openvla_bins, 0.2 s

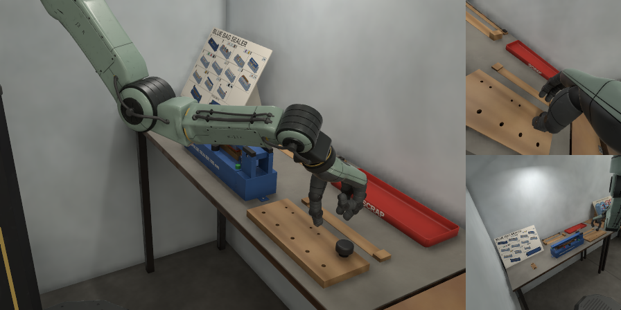R 210 126 1071, -3 89 45, 87 -20 45, 50, tips 19 22 149, 31 91 150, 8 91 150, -14 48 80. Base. Camera 671, 2 -90 -43

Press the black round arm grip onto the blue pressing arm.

142 143 113 128 128 128 109 128 128 128 128 128 128 128 128 128 128 128 128 128 128 128
